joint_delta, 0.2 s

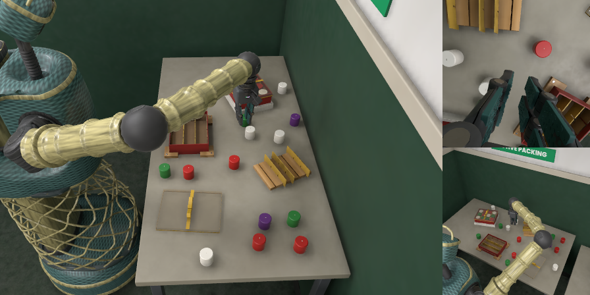R joints 121 22 66 89 -60 -81 -47, 774 11 194, 0 1 -100, -96 -28 0, 20. Torso joints 512. Base. Camera 698 -1057 1098, -1 71 -71, 100 2 1

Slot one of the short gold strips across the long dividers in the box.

R476488498422487481419500 T499 B500500500
